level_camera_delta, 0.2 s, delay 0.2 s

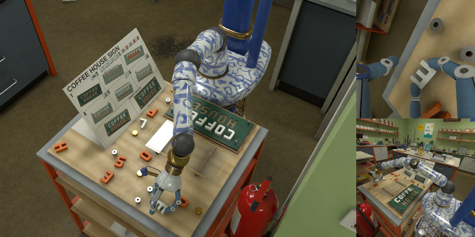R -56 1168 530, -32 82 -48, 48 58 66, 54, tips 0 -40 147, 29 16 146, -29 16 147. Base. Camera 1209, 1 79 62, 100 -1 0

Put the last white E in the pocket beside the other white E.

R506463534503513495485t500500500i490499497m510499497 B500500500
